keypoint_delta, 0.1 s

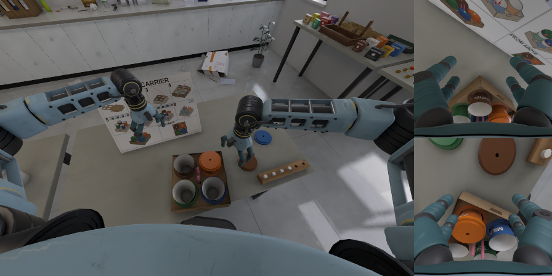R 111 496 265, -1 100 0, 56 0 -83, 87, tips 19 -52 131, 19 51 131, -19 52 131, -19 -51 132. L -236 480 364, 0 100 0, 63 0 77, 79, tips 19 48 131, 19 -47 131, -19 -48 131, -19 48 131. Base. Head 6 56. Camera 631, 0 83 55, 100 0 0

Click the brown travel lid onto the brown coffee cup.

R557522510514501512489500488t500500500i500500500m500500500r500500500 L500500500497500496502500503t500500500i500499500m500499500r500500500 B500500500
